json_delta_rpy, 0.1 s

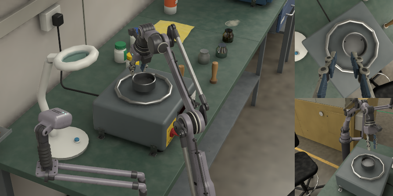R 571 177 1256, 42 10 -90, 35 -93 6, 34. Camera -1029 309 2249, 81 -9 -58, -10 -99 0

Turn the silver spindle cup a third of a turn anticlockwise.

{"arm": {"position": {"x": 2.3, "y": 1.1, "z": -4.7}, "rotation": {"roll": 0.9, "pitch": 0.0, "yaw": -2.0}}}
